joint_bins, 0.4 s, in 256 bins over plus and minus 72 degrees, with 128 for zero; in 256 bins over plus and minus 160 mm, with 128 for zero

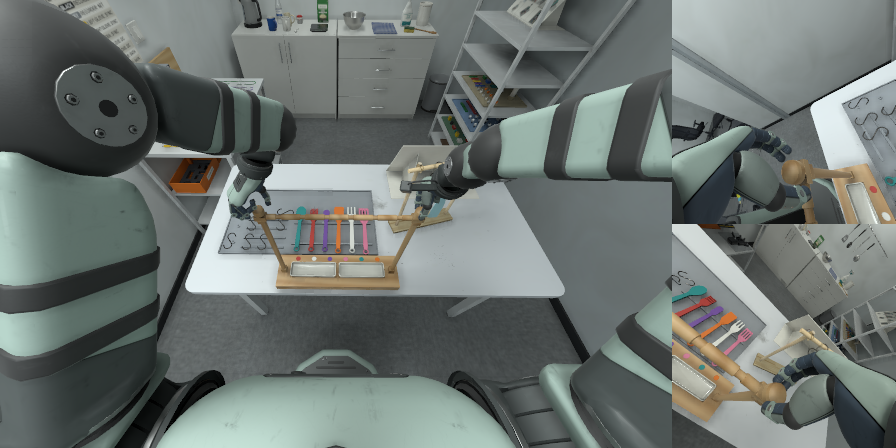R joints 162 5 8 124 15 -12 8, 458 -203 388, -18 3 -98, 97 -17 -18, 22, tips 13 21 105, 20 55 105, 5 55 106, -9 36 47. L joints 146 -8 18 97 46 -62 100, 463 189 392, 9 -15 -98, 48 -86 18, 43, tips 13 -11 105, 20 -67 105, 5 -67 105, -8 -34 55. Torso joints 835. Base. Head 0 55. Camera 126 -1 807, 57 0 -82, 0 -100 0

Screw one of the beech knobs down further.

120 111 139 116 155 99 208 21 128 128 128 128 128 128 128 128 128 128 128 128 112 145 139 106 155 105 183 135 128 128 128 128 128 128 128 128 128 128 128 128 128 128 128 128 128 128
